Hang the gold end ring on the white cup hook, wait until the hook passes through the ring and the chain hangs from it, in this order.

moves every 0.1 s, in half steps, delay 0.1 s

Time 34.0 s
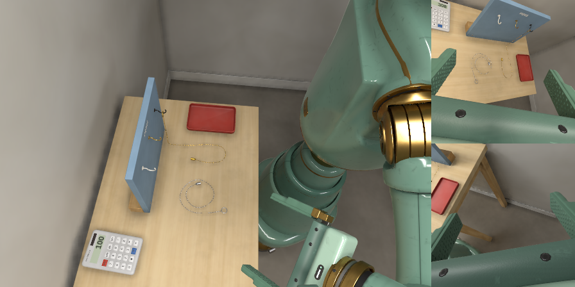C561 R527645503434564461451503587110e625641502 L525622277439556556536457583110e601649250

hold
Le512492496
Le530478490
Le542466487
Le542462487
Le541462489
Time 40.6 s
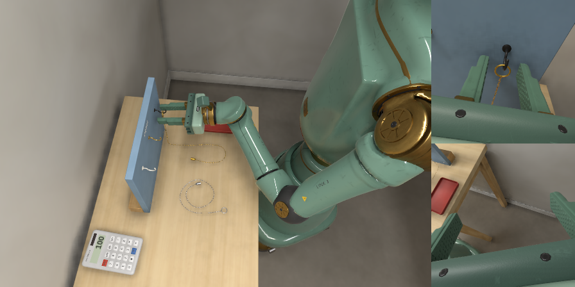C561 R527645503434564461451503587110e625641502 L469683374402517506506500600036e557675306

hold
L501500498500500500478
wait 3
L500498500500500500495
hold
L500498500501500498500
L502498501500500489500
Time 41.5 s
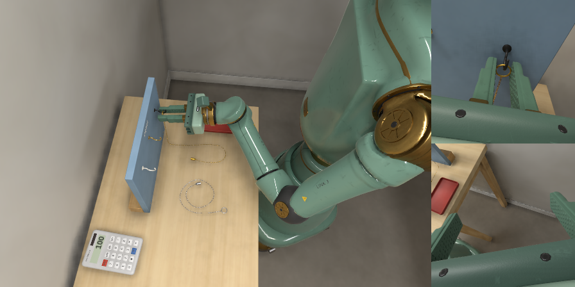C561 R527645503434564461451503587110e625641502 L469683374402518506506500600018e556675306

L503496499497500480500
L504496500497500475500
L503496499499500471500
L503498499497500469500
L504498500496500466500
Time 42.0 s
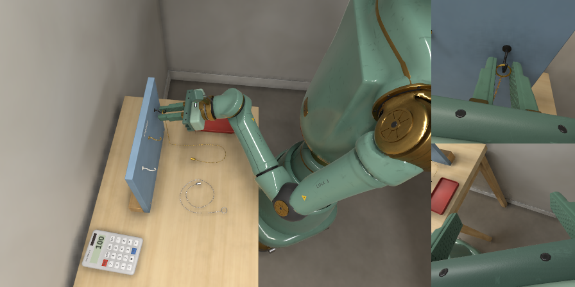C561 R527645503434564461451503587110e625641502 L470683373407535506506500600018e556675308

L506498500496500466500
L506498500498500467500
L505498498498500467500
L505498498497500469500
L504498500496498468500
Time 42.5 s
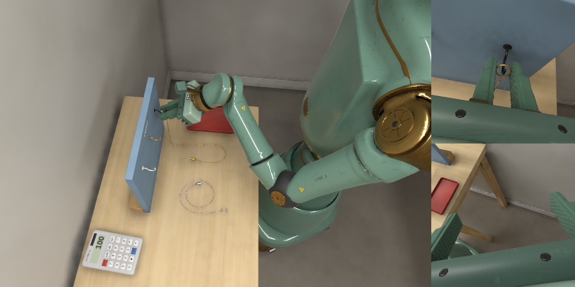C561 R527645503434564461452503587110e625642502 L471683373423563505507500600018e554674316

L504498500496498466500
L505496498498500467500
L505494498497500469500
L505494498496500473500
L506492500498500478500
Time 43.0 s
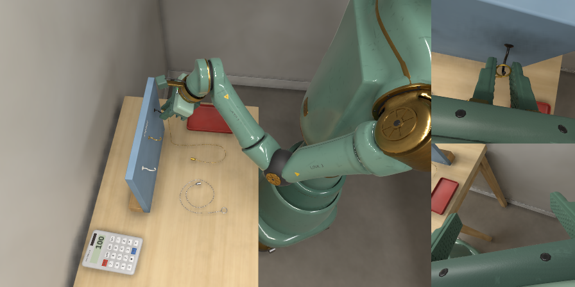C561 R527645503434564461452503587110e625642502 L473682373445584503507500600018e550670330

L506490502500500485500
L504486500500500489500
L503484499
L501482498498498499500
L501480498
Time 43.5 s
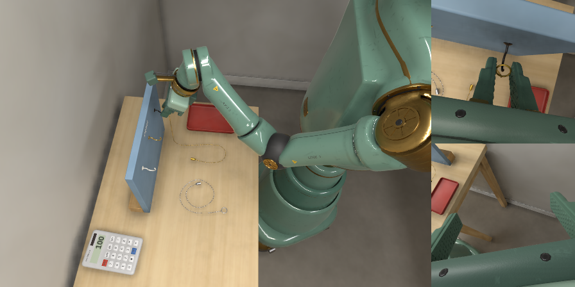C561 R527645503434564461452503587110e625641502 L474679373457590503507500600018e549667338

L504476491
L508472475
L512470455
L511474431
L508482415
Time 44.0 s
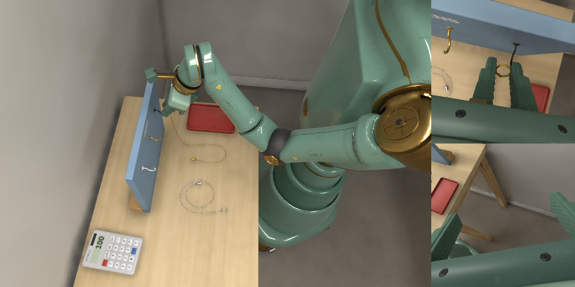C561 R527645503434564461451503587110e625641502 L475672368457590502506500600018e550666341

L503490406
L496496403
L491502404
L485508408
L481512419
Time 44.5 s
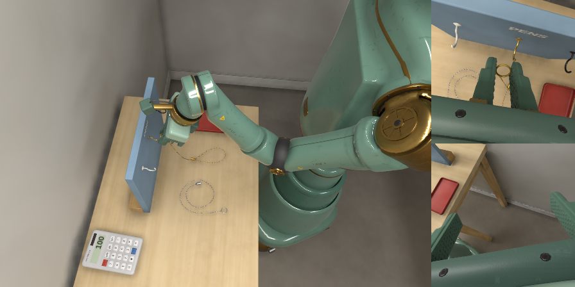C561 R527645503434564461451503587110e625642502 L475670343457590502506500600018e551669334

L479516435
L480522459
L487520480
hold
L499500497
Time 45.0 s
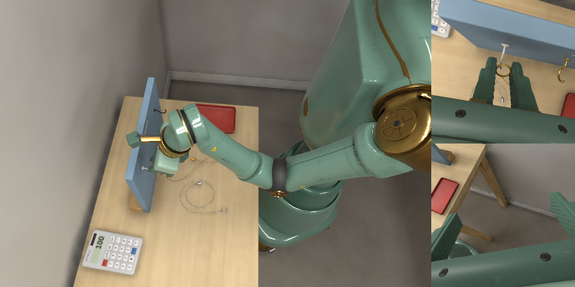C561 R527645503434564461451503587110e625642502 L471675329458591502506501600018e549671321

L500498500
hold
hold
hold
hold
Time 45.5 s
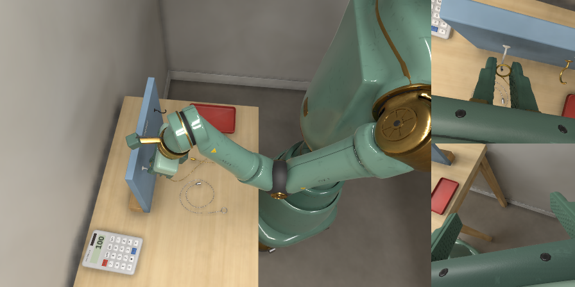C561 R527645503434564461451503587110e625641502 L470675328458591502506501600018e549671321

hold
hold
hold
hold
hold
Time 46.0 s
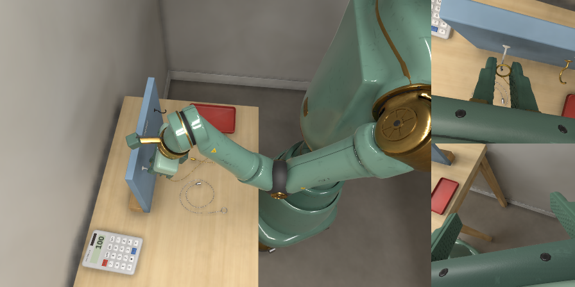C561 R527645503434564461451503587110e625641502 L470675328458591502506501600018e549671321

hold
L502506501
L504514501
L504518500500502500500
L503518499
L501516498
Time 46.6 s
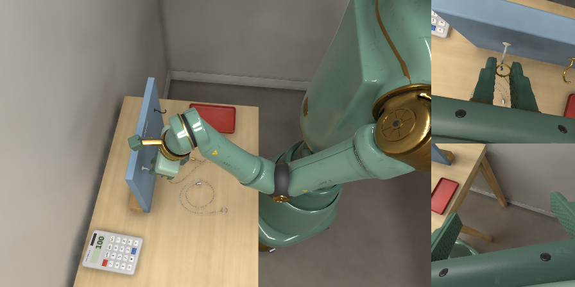C561 R527645503434564461451503587110e625641502 L471678329458591502507501600018e550672319

L500516500
L499514502500500504500
L497512501500500511500
L496508499501500518500
L496506499504500523500
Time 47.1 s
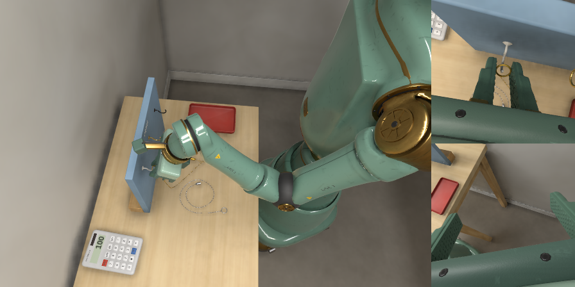C561 R527645503434564461451503587110e625641502 L470682329453588502507501600018e553674314

L496504500503500529500
L496504500502500533500
L496502500504500534500
L494500500504502534500
L494500500504502534500
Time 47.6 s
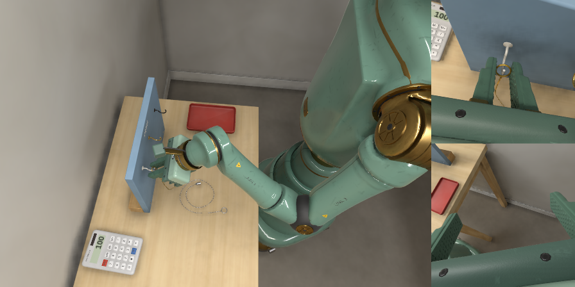C561 R527645503434564461451503587110e625641502 L469683329430571504506501600018e564677301

L496502500503500536500
L497502501502500533500
L497500501503500529500e538506487
L496500499504500523500
L498502499502500516500
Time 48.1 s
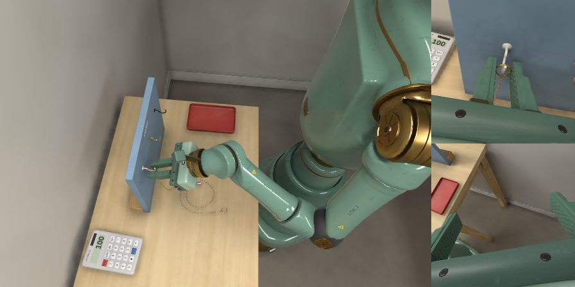C561 R527645503434564461451503587110e625642502 L468684329412548505507501600018e575679293

hold
L500498500499500502500
hold
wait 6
L500500500500500500527
hold
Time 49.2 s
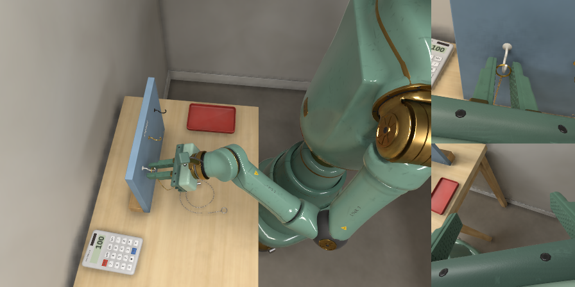C561 R527645503434564461451503587110e625642502 L467684329410543506507501600018e578679292

hold
hold
L506498500501500498500
L520492499499500491500
L534484496499500482500
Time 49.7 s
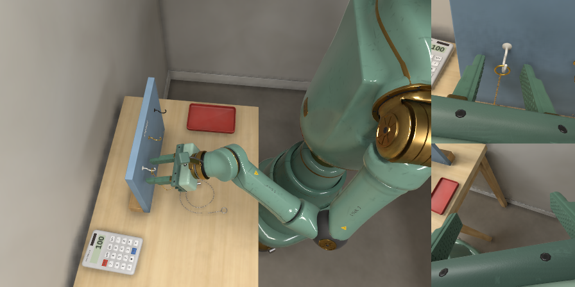C561 R527645503434564461451503587110e625642502 L468684329410544506507501600045e578679292

L547476495499500476500
L553470496499500471500e494504526
L553462496498500467500e482508545
L549458496498500467500e470506557
L540462497498500473500e468504563
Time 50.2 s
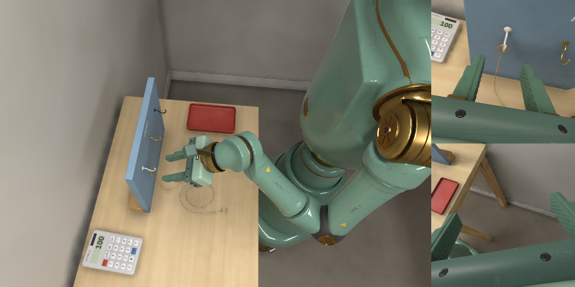C561 R527645503434564461451503587110e625641502 L480677328423563505507500600045e577680297

L529468497497500480500
L516484498
hold
hold
hold
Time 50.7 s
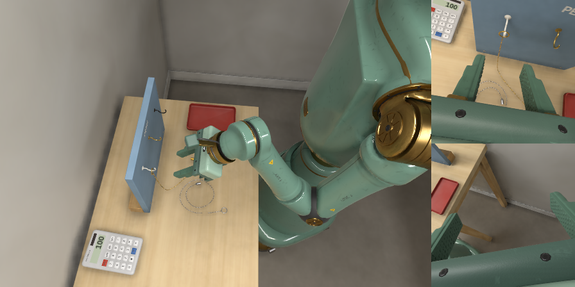C561 R527645503434564461451503587110e625641502 L487670328433574505507500600045e571681307

L500498500
hold
hold
hold
hold
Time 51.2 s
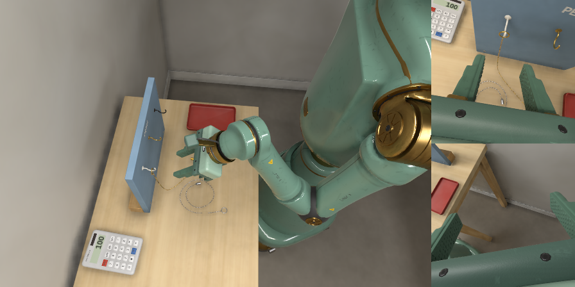C561 R527645503434564461451503587110e625641502 L487670328433574505507500600045e571681307

hold
hold
hold
hold
hold
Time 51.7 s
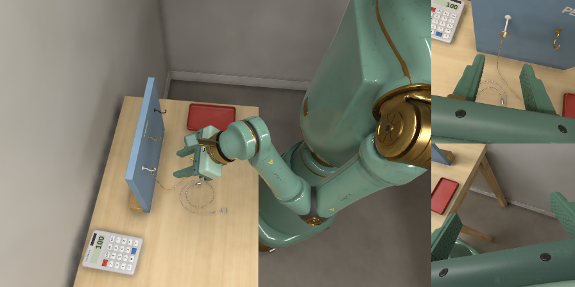C561 R527645503434564461451503587110e625641502 L487670328433574505507500600045e571681307

done
